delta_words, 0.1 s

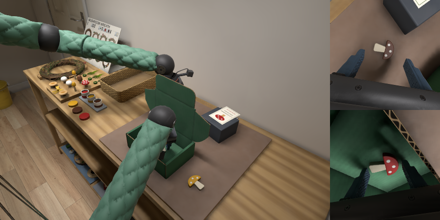R -28 610 575, -8 95 31, -97 0 -25, 66. L 83 553 781, 43 90 -9, -22 0 -98, 80. Base. Camera 643, 0 59 80, 100 0 0

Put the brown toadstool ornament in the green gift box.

R right 1 up 24 away 1 L right 7 down 17 near 1 cw 1 B500500500
